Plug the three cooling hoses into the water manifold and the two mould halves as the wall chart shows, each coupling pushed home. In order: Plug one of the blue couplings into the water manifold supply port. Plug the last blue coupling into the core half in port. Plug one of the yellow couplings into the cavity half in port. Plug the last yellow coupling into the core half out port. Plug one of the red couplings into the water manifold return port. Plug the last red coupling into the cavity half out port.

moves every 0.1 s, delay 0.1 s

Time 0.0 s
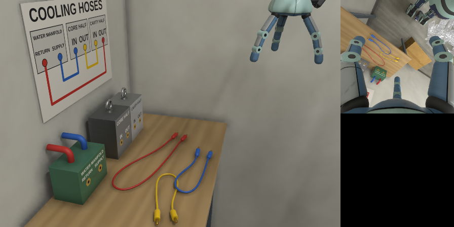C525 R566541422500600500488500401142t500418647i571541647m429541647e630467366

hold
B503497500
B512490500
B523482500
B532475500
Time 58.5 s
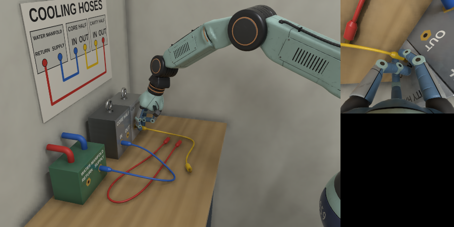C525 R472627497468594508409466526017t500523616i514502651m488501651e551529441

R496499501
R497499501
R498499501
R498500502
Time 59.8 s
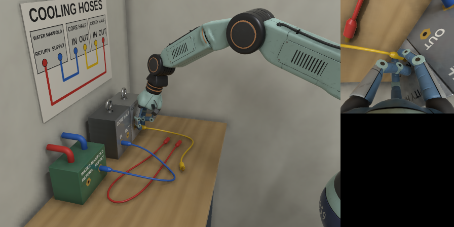C525 R472626497469595508409468525020t500523616i516503650m486502651e550531441

R500501500i506506498m492507499
Ri502505498m496506498
Ri500504498
Rm501503498
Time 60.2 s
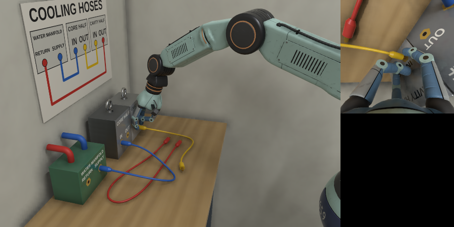C525 R471627497469595508409468526031t500523616i522509648m478509649e550531441

hold
Rm500501498
hold
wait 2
R507502498499500498500
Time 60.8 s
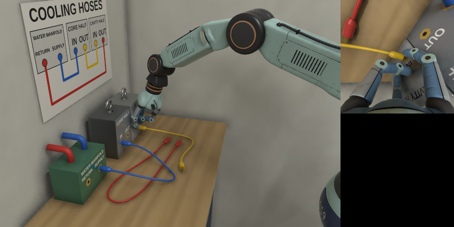C525 R472627497469595508409468526032t500523616i522512647m479512646e550531441

R513504495499500495500
R514504495499500495500
R512504495499500495500
R508503497
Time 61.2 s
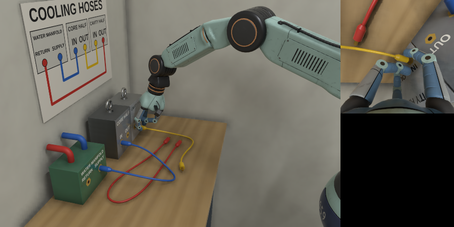C525 R476628496474596507407473526032t500523616i522512647m478512646e551529441

hold
hold
hold
Ri492496499m509495500
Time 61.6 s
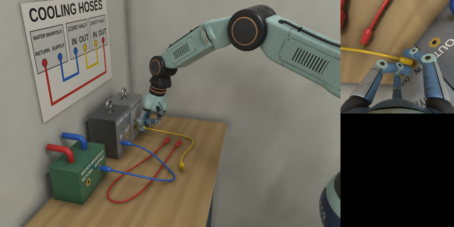C525 R478629495476597507407475526032t500523616i522512647m478512646e551528440

Ri488494499m511494500
Ri488494498m511494499
Ri487493496m513493496
Ri490494496m511494496
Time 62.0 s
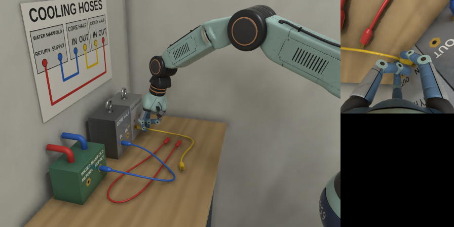C525 R478629495477597507407476526018t500523616i512507646m487507647e551529440

Ri489494496m514493494
Ri486494494m515493493
Ri485495493m517493491
Ri482495490m519494488
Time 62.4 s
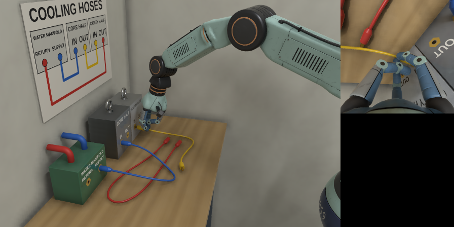C525 R478628495476597507407475526009t500523616i507502645m493502646e551529440

Ri479495487m521495487
Rt500500498i479497487m521497487
hold
hold
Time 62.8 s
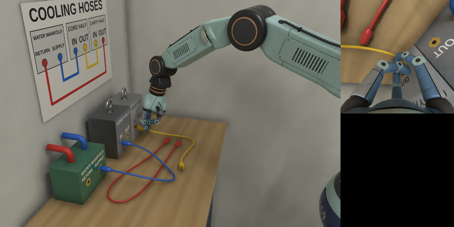C525 R478629495476597507407475526007t500523616i506501646m494501645e551529440

R501498499
R500497498499500500500
R497498499
R494499501t500500501i494500496m504500497
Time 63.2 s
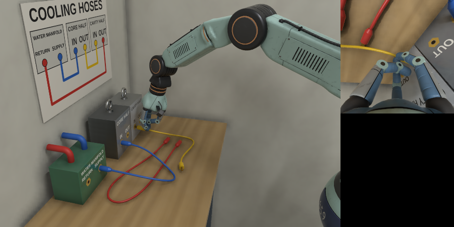C525 R478628495476597506407476526007t500523614i506501646m494501645e551528440

R492499503i491501494m507501495
R490499503t500500502i489504494m509504494
R490499503t500500501i486508493m513508493
R489499502t500500498i485509493m515509493
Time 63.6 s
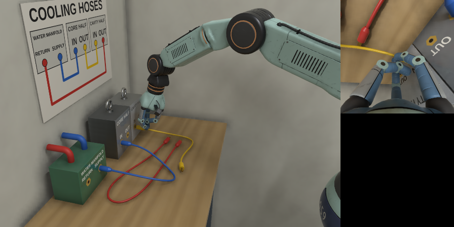C525 R476628495477597506407476526007t500523615i505498643m494498643e550531441

R487499503i485509494m517508494
R486499503
R486499503
R486498503
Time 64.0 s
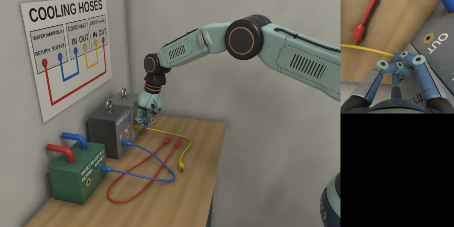C525 R474627496478597506406477527008t500523613i505497641m494497642e549535441

R487500502i495509503m505509502
R490501501t500500501i494515504m506515503
R497502499t500500502i495515505m505516505
R503503498t500500502i499517506m503516505
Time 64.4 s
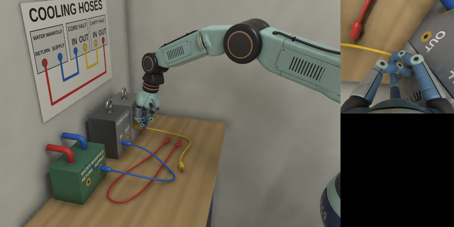C525 R472627496478597505406477526013t500523614i505491641m494491641e549537441

R506503497i500519505m503517504
R507503497t500500498i498518502m505516501
R504503498
hold
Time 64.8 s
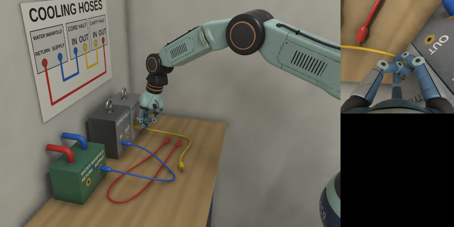C525 R476627495477597506407476526011t500523614i506506647m494505646e550530441

hold
hold
Rt500500501i509505500m491505500
Ri509505499m491505499
Rt500500502i509505499m491505499
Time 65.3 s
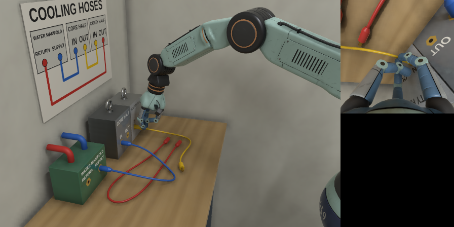C525 R476627495477597506407476526015t500523614i510509646m492506645e550530441

Rt500500502i511506500m492507499
Ri507503501m491505501
Ri505501501m494502502
Ri502498501m496500502
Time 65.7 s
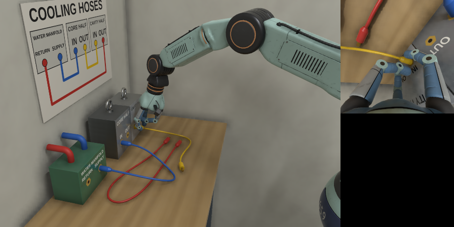C525 R476628495476597506407476526032t500523616i520514646m481514645e550530441

hold
hold
R500494500
R501487499500498500500m500499500
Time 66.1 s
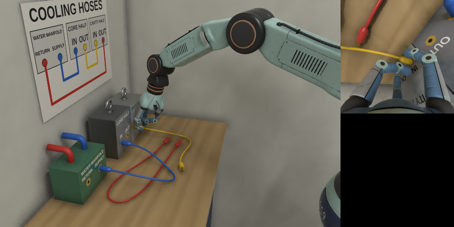C525 R476627495476597506407476526033t500523616i522513647m478513646e550530440

R504481495500494501500
R508479491500488501500
R513482485500480502500
R517489481500474503500
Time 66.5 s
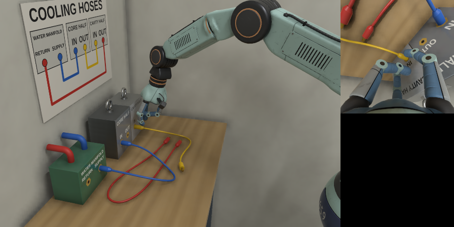C525 R478619492475597503404474513033t500523616i522513647m478512646e553524439

R519495478499471503500
R519499477499469503500
R518500476499468503500
R518500476499468503500
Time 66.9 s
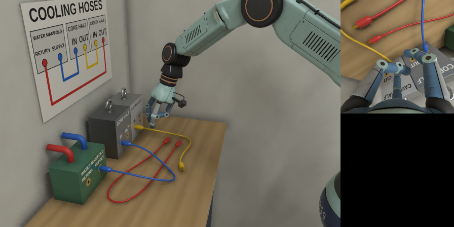C525 R487617481471595489411469467033t500523616i522513647m478512646e558512437

R519500476498468502500
R518501477497468502500
R517501477497468502500
R516500476497468502500
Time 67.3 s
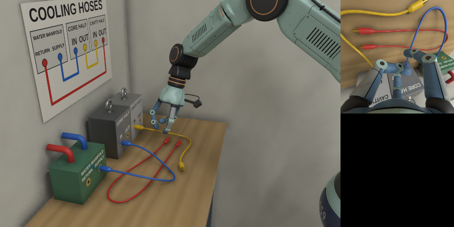C525 R494618471475594475433465435033t500523616i522513647m478512646e560510437

R516500475497468502500
R516501475497469502500
R516504475497469501500
R516507475496469500500
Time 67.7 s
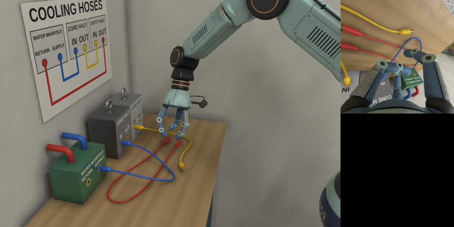C525 R502618460487592462471460413033t500523616i522513647m478512646e560509436

R514514477496472500500
R511519481497476500500
R507518487498484500500
R504513493499492499500
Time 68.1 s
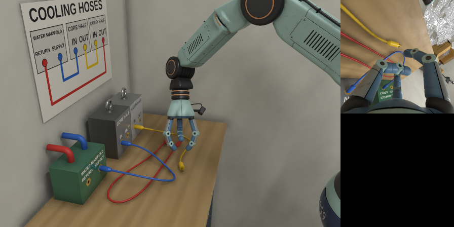C525 R508624451503590456506456410033t500523616i522513647m478512646e556512434

R502507497500497499500
hold
hold
hold
R499507502501501501500
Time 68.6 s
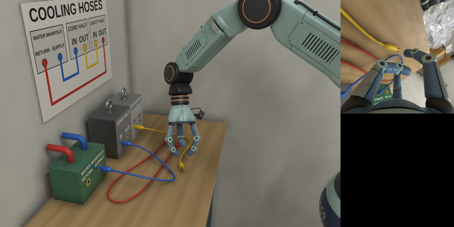C525 R509627450505590456510456411033t500523616i522513647m478512646e555514434

R498516504
R499521505500501500500
R499521504501502500500
R499518502
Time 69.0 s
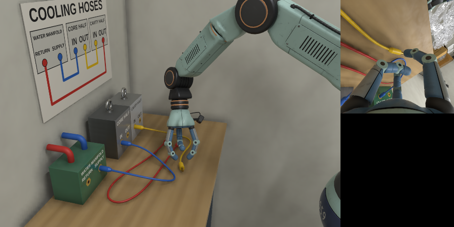C525 R508633452504590457509456410032t500523616i522513647m478512646e553519437

R500514500
R500509500
R500505500
hold
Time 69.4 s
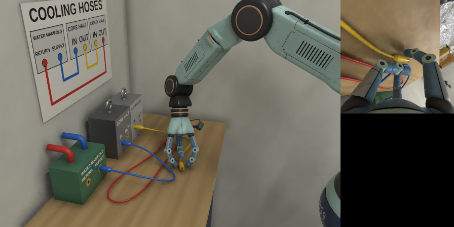C525 R508639452504590457508457410033t500523616i522513647m478512646e552522437

hold
hold
Ri492495500m509495500
Ri491495501m509495501
Ri491495500m509495501
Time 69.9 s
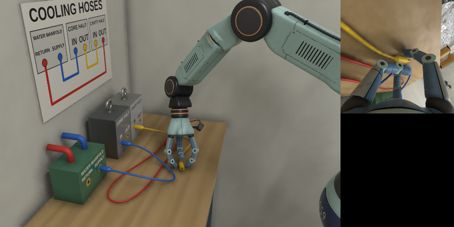C525 R508639452504590457508457410031t500523616i520512647m480511646e552522437

Ri490494499m508496500
Ri489493498m510495498
Ri489493498m513494496
Ri487492496m515493495
